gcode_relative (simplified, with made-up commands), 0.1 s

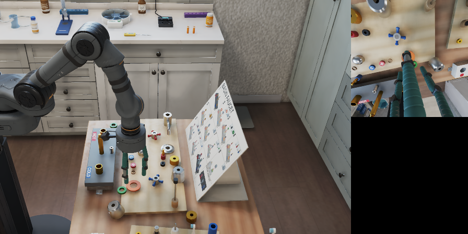R 491 -177 91, -1 0 -100, 51 -86 0, 68. Base. Camera 532 -1168 1093, 9 79 -60, 100 -8 4

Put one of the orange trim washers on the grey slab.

G91 G1 X-0.2 Y0.3 Z-1.6 A0.4 B0.1 C0.5 S67.8
